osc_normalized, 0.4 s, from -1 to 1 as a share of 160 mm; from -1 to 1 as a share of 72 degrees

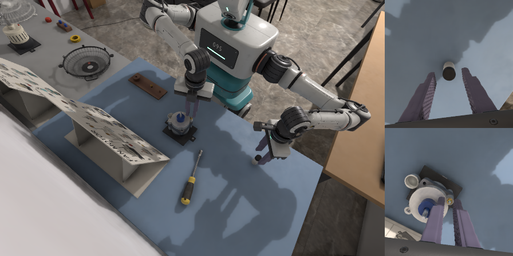R 400 108 1079, 0 0 -100, -52 85 0, 16. L 312 416 1025, 0 0 -100, -72 -69 0, 47. Base. Camera 757 398 1715, -41 -32 -85, -70 71 8

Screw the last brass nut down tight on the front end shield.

[-0.146, -0.367, 0.094, 0.001, -0.003, 0.348, 0.59, 0.000, 0.000, 0.000, 0.000, 0.000, 0.000, 0.26, 0.000, 0.000, 0.000]
